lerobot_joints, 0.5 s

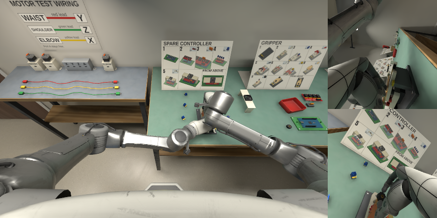R joints 21 42 -48 120 7 -83 70, 565 -228 916, 3 -2 -100, 99 -15 4, 13, tips 16 30 122, 18 70 123, 7 48 72, -11 45 64. L joints 40 14 -89 89 -52 -38 59, 482 -223 916, 74 -32 -59, 0 88 -47, 0, tips 22 -48 87, 18 -54 135, 7 -47 80, -11 -43 71. Torso joints 844. Base. Head 0 55. Camera 125 0 1531, 57 0 -82, 0 -100 0
{"right_j1.pos": 20.7, "right_j2.pos": 42.5, "right_j3.pos": -48.2, "right_j4.pos": 119.5, "right_j5.pos": 6.6, "right_j6.pos": -83.3, "right_j7.pos": 69.6, "right_grip.pos": 12, "right_thumb_x.pos": 16.3, "right_thumb_y.pos": 30.2, "right_thumb_z.pos": 122.2, "right_index_x.pos": 18.1, "right_index_y.pos": 70.4, "right_index_z.pos": 123.1, "right_middle_x.pos": 6.9, "right_middle_y.pos": 48.1, "right_middle_z.pos": 71.9, "right_ring_x.pos": -10.7, "right_ring_y.pos": 44.5, "right_ring_z.pos": 64.4, "left_j1.pos": 39.9, "left_j2.pos": 13.9, "left_j3.pos": -89.4, "left_j4.pos": 89.3, "left_j5.pos": -51.9, "left_j6.pos": -37.6, "left_j7.pos": 58.8, "left_grip.pos": 0, "left_thumb_x.pos": 22.5, "left_thumb_y.pos": -47.8, "left_thumb_z.pos": 86.9, "left_index_x.pos": 18.1, "left_index_y.pos": -54.2, "left_index_z.pos": 135.2, "left_middle_x.pos": 6.6, "left_middle_y.pos": -47.2, "left_middle_z.pos": 80.2, "left_ring_x.pos": -11.1, "left_ring_y.pos": -43.3, "left_ring_z.pos": 71.4, "t1.pos": 843.6, "forward.pos": 0.0, "left.pos": 0.0, "turn_left.pos": 0.0, "pan.pos": 0.0, "tilt.pos": 55.0}

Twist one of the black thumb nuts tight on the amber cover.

{"right_j1.pos": 35.2, "right_j2.pos": 63.8, "right_j3.pos": -61.5, "right_j4.pos": 116.2, "right_j5.pos": 52.4, "right_j6.pos": -38.5, "right_j7.pos": 13.5, "right_grip.pos": 15, "right_thumb_x.pos": 16.3, "right_thumb_y.pos": 27.2, "right_thumb_z.pos": 122.2, "right_index_x.pos": 17.1, "right_index_y.pos": 73.0, "right_index_z.pos": 123.1, "right_middle_x.pos": 6.9, "right_middle_y.pos": 47.8, "right_middle_z.pos": 78.5, "right_ring_x.pos": -10.7, "right_ring_y.pos": 43.5, "right_ring_z.pos": 69.4, "left_j1.pos": 39.9, "left_j2.pos": 13.7, "left_j3.pos": -89.3, "left_j4.pos": 88.3, "left_j5.pos": -52.1, "left_j6.pos": -37.1, "left_j7.pos": 59.3, "left_grip.pos": 0, "left_thumb_x.pos": 22.5, "left_thumb_y.pos": -47.3, "left_thumb_z.pos": 87.3, "left_index_x.pos": 17.3, "left_index_y.pos": -57.4, "left_index_z.pos": 134.9, "left_middle_x.pos": 6.6, "left_middle_y.pos": -47.2, "left_middle_z.pos": 80.1, "left_ring_x.pos": -11.1, "left_ring_y.pos": -43.3, "left_ring_z.pos": 71.3, "t1.pos": 843.2, "forward.pos": 0.0, "left.pos": 0.0, "turn_left.pos": 0.0, "pan.pos": 0.2, "tilt.pos": 55.0}
